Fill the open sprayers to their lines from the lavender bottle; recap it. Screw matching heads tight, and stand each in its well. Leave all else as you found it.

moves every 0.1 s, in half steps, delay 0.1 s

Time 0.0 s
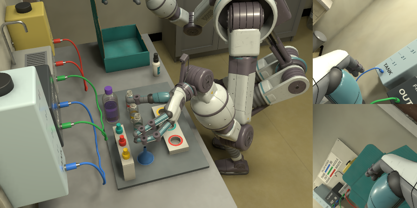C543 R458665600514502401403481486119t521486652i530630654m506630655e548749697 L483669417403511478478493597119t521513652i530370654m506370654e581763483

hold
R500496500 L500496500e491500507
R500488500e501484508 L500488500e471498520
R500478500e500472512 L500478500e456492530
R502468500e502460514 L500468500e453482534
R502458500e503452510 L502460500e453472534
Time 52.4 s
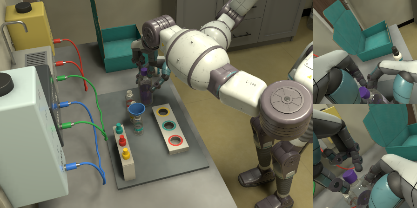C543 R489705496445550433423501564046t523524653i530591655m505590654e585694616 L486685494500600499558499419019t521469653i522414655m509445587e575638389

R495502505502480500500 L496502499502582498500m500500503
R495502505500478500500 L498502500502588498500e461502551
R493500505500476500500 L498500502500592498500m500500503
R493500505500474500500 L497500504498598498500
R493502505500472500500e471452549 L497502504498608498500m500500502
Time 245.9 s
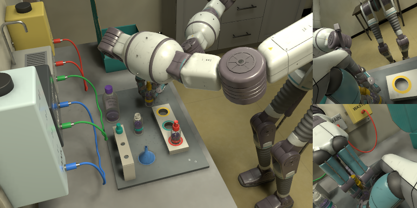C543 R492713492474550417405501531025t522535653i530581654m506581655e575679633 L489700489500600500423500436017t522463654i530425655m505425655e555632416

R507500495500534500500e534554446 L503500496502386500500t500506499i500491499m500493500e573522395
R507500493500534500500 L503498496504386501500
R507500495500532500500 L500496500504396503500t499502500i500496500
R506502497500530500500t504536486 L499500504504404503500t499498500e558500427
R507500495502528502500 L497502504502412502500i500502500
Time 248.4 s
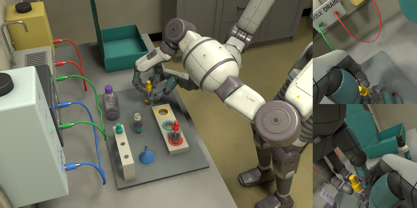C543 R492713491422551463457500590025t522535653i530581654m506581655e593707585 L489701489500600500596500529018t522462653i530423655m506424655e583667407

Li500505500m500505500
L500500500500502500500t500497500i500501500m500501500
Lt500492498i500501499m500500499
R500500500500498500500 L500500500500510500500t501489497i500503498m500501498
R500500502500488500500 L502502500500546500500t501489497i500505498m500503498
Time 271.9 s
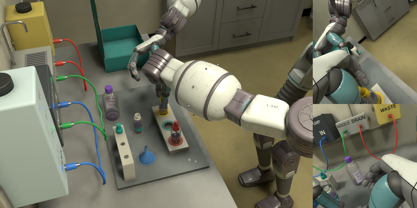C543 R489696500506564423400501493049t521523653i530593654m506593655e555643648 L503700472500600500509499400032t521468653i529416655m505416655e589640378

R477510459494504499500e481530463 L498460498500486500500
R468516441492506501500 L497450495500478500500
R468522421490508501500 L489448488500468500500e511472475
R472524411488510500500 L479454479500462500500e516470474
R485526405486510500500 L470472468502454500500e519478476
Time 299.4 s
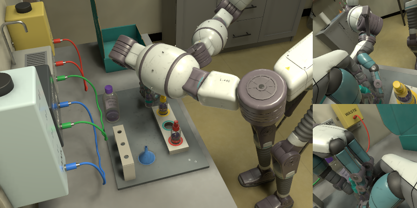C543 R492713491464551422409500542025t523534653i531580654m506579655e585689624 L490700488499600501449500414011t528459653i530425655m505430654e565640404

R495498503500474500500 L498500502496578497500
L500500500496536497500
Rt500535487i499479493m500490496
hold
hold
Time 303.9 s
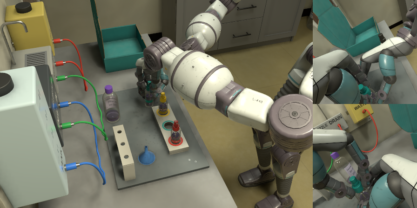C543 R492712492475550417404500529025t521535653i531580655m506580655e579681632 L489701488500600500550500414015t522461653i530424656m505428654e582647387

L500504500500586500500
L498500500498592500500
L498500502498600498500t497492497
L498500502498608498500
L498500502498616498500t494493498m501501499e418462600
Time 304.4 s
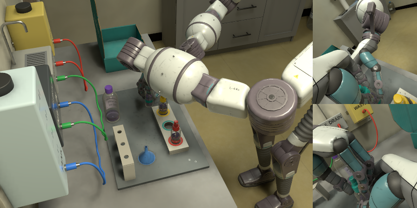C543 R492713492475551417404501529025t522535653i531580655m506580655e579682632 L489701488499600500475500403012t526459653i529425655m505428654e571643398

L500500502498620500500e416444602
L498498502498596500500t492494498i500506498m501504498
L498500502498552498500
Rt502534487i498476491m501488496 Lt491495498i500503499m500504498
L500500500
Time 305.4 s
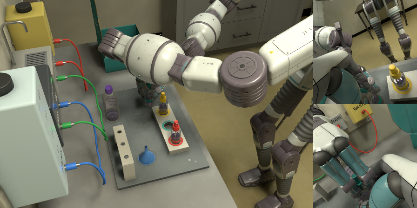C543 R491713492475550417404501529026t523535653i529582655m506580656e579681632 L489701488501600499427500431010t525458652i529429654m505425654e556636416

Rt499499500i500499500 L498498498502470500500i500501500m501507498
Rt499499500i499499500m500500499 L498500502
Rt500498499i499500499m500502499
Rt499494500i500504499m500508499
Rt499490500i501508499m500510500
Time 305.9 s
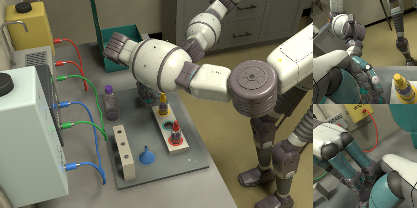C543 R492713492475550417404501529032t523532653i528585655m506582655e579681632 L489700488501600500444500417012t521459653i529430654m505424655e561637408

Rt499492501i501510499m500509500 Lt497495499i501499501m501507497
Rt499496500i501505500 Lt498496499i500498501m501506497
Ri501500500 Lt499498500i500500499m501505498
Lt499498500i500500499m500504498
hold
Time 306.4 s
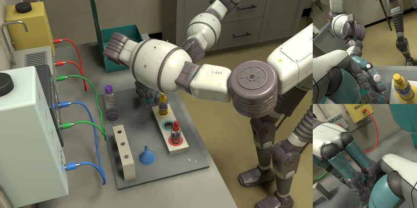C543 R492713492475550417404501529049t522524653i530593654m506593655e579681632 L489700488500600500444500417014t521461653i530429654m506424655e561637408

L500500500t500497499
hold
hold
hold
hold
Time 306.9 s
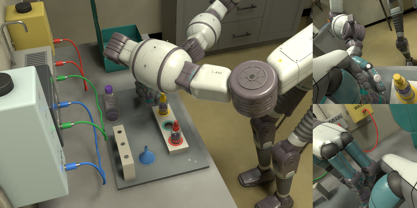C543 R492713492475550417404501529048t522524653i530592654m506593655e579681632 L489700488500600500444500417014t521461653i530429653m506424655e561637409

R501496504 L500498500
R504492513 L500492500
R507486523 L500480500
R508480531502498500500 L500468500
R506470533504490499500e479446548 L500454500
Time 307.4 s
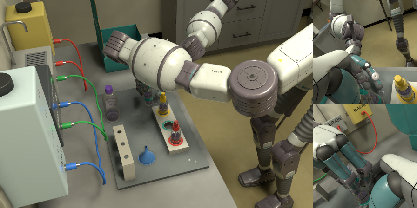C543 R493711495475551417404501529048t522524653i530592654m506593655e579680634 L489698488500600500443500418014t521461653i530429653m506425655e561637408

R498462530508482499500e456424555 L499444496500496500500
R487456518512472498500m500499500e432402551 L498444482500490500500m500504498
R481456507517466496500e418392541 L499456464500482500500t499496499i500501500m500505498
R477456503518464498500e415388531 L498474439500470500500t499495499
R482462502516466498500 L498490423500460500500t499494499i500502500m501505498
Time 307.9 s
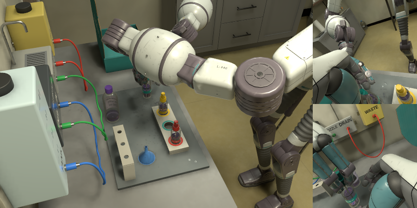C543 R491701500493558419400500509048t521524653i530592654m506592655e568661645 L489685484500600500451500413014t521461653i530429653m505425654e562631403

R486472500512474498500 L506502414500454498500t499493498
R490478501506484497500 L515504415502452500500t499492498i500502499m501506498e572504415
R496490499504492499500 L531506421502450500500e585502409
R498496502502496500500 L544504427500450500500t499492498i500503499m500507497e593500410
L559504439500456500500i500502500e596500418
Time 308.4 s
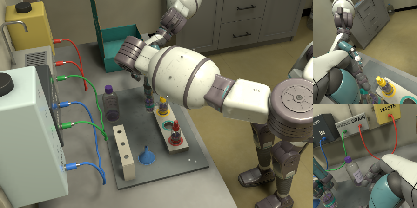C543 R489696500506564424400501493048t521524653i530592654m506592654e556645648 L493686463500600500490500400012t522460653i530431653m506425655e578632383

L565508450500464500500e593500428
L561510466502476500500e576500446
L553518479502488500500
R500500500 L536524491500496500500
L521526497
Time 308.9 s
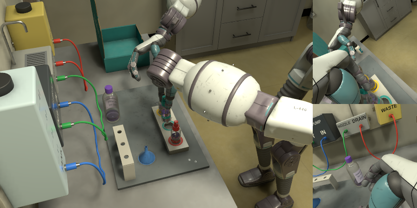C543 R489696500506564424400501493048t521524653i530592654m506592654e556645648 L508689454500600500513500401011t522460653i530432653m505425654e599632367

L508524501t499495499i500498501m501506498
L502516500
Li500499500
Lt499497499i500499500m500504499
hold
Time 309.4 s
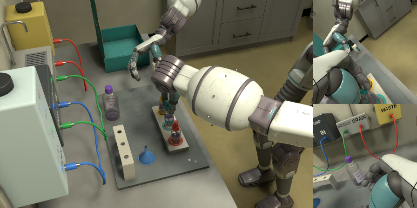C543 R489696500506564424400501493048t521524653i530592654m506592654e556645648 L509693454500600499514499401012t522461653i530431654m506425654e601634366

hold
L498502502
L497504504
L497506506
L497506506
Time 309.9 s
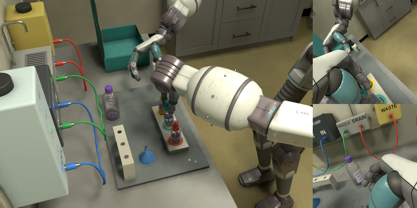C543 R489696500506564424400501493048t521524653i530592654m506592654e556645648 L509694454500600499514499401013t522461653i530430654m505425655e601634367

hold
hold
hold
hold
hold
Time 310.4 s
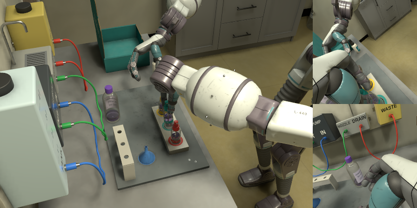C543 R489696500506564424400501493048t521524653i530592654m506592654e556645648 L509694455500600499514499401013t522461653i530430654m505425655e600635367

hold
hold
hold
L502498498502500502500
L504498499503500505500
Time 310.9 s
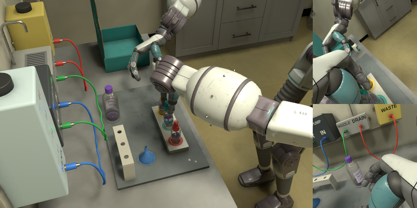C543 R489696500506564424400501493048t521524653i530592654m506592654e556645648 L509694455500600499514499401013t522461653i530430654m505425655e600635367

L506500499505500507500
hold
L502500498501500504500
hold
hold
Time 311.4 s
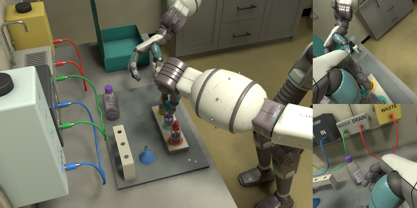C543 R490696500506564424400501493048t521524653i530592654m506592654e556645648 L509694454496600502514502401013t522461653i530430654m505425655e603635366

hold
L502502500
L502506500
L504512499
L502514498
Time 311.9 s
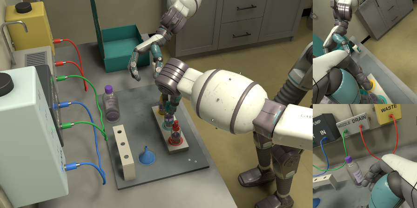C543 R490696500506564424400501493048t521524653i530592654m506592654e556645648 L510695454496600502514502401013t522461653i530430654m505425655e604636366

L502514500
L500512500
hold
L500502500
hold
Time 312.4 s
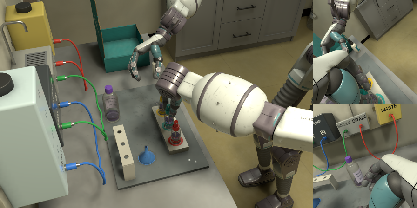C543 R489696500506564424400501493048t521524653i530592654m506592654e556645648 L510698454496600502514502401013t522461653i530430654m505425655e604637366

hold
L500504500
L500508500
L500512500
L500512500
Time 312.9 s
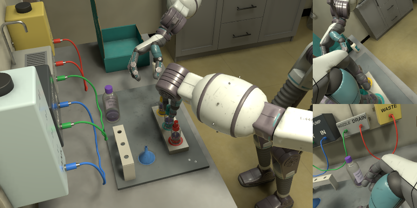C543 R489696500506564424400501493048t521524653i530592654m506592654e556645648 L510699454496600502514502401013t522461653i530430654m505425655e604637366

hold
hold
Lt500495499m501504498
Lt500494499i500501500m501505498
Lt500493499
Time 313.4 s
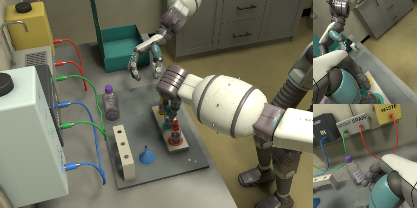C543 R490696500506564424400501493048t521524653i530592654m506592654e556645648 L510700454496600502514502401013t522461653i530430654m506426654e604638366

Lt499496499m500503499
Lt499500500i500499500m499500500
Lt499501500m500499500
Lt500501500i500498500m500499500
Lt500501500i500498500m500499500
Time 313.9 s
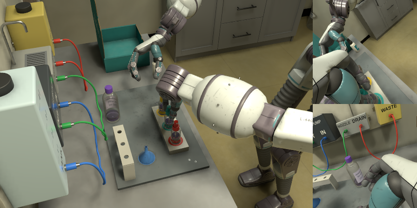C543 R490696500506564424400501493048t521524653i530592654m506592654e556645648 L510700454496600502514502401015t522462654i530430654m506425655e604638366

Lt500502500i500498500m500499500
Lt500505500i500495500m500495500
Lt499508500i500489501m500492500
Lt499506500i500489501
Lt500503500
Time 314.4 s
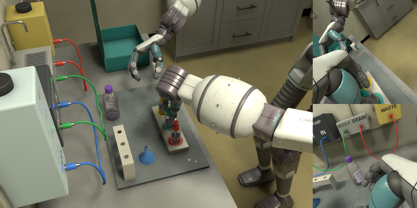C543 R490696500506564424400501493048t521524653i530592654m506592654e556645648 L510700454496600502514502401028t522469654i530422654m506418655e604638366

Lt500499500
Li500499500
Li500499500
hold
hold
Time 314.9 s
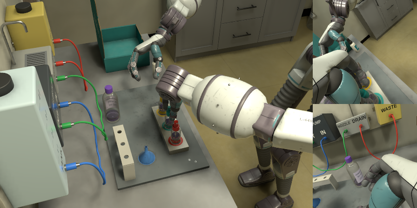C543 R489696500506564424400501493048t521524653i530592654m506592654e556645648 L510700454496600502514502401033t521469654i530416655m506416655e604638366

R504496503500502500500t500498500i500502500m500503500 L500492500i500499500m500499500
R507492505500506500500t500494500i500506500m500506500 L500482500t500504500i500495500m500495500
R515484508500510500500t500491500i500509500m500510500 L500464500t500508500i500492500m500492500e499480492
R523478511500514500500t500491500i500509500m500509500 L506450499500496500500i500492500m500492500e502472488
R528472516500518500500 L517432494500490498500e515466478
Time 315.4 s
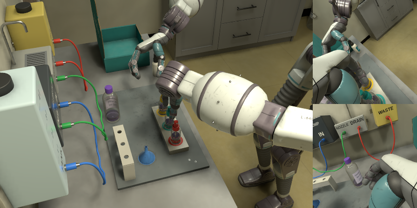C543 R491694501503564423400501497062t521517653i530599654m506600655e557645649 L510695454496600502514502401043t521474654i530410655m506410655e604637366

R534470517500520500500 L532424488501480496500e533462468
R536466517500522500500 L551420481501468496500e557456455
R534464517500522500500 L568422477499460496500e573450451
R534464519500522500500 L572428475499458496500e579450454
R534464519500522500500 L563436480499462496500
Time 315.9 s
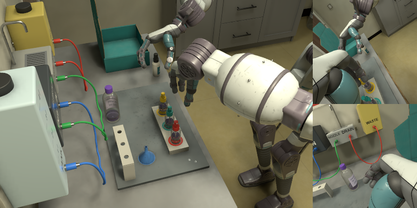C543 R499686506489564424401501515070t521513653i530603654m506603655e563647652 L522677450498600500537501407050t521477654i530407655m505407655e615626357

R530470516500520500500 L544454486501472496500
R524476513500516500500 L527472492501482496500
R517482508500512500500 L511488495
R511490506500508500500
hold
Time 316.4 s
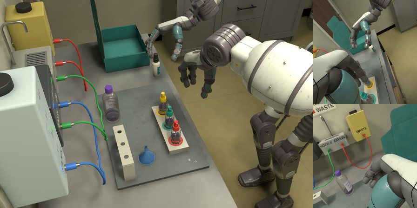C543 R505679510478564427404501530070t521513653i530603654m506603655e566649653 L530668448500600500554500416050t521477654i530407655m505407655e626619351

hold
hold
hold
hold
hold
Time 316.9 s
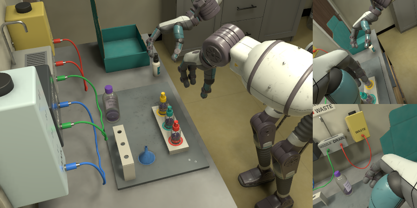C543 R505679510477564427405501530070t521513653i530603654m506603655e566649653 L530668448500600500554500416050t521477654i530407655m505407655e626619351

hold
hold
hold
hold
hold
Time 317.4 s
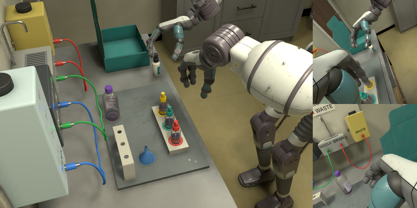C543 R505679510477564427405501530070t521513653i530603654m506603655e566649653 L530668448500600500554500416050t521477654i530407655m505407655e626619351

hold
hold
hold
hold
hold
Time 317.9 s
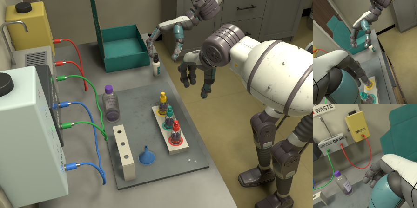C543 R505679510477564427405501530070t521513653i530603654m506603655e566649653 L530668448500600500554500416050t521477654i530407655m505407655e626619351

hold
hold
hold
hold
hold
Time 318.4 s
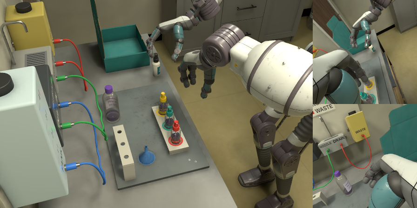C543 R505679510477564427405501530070t521513653i530603654m506603655e566649653 L530668448500600500554500416050t521477654i530407655m505407655e626619351

hold
hold
hold
hold
hold
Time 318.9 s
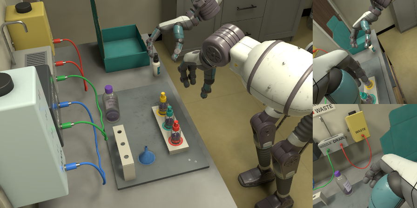C543 R505679510477564427405501530070t521513653i530603654m506603655e566649653 L530668448500600500554500416050t521477654i530407655m505407655e626619351

hold
hold
hold
hold
hold
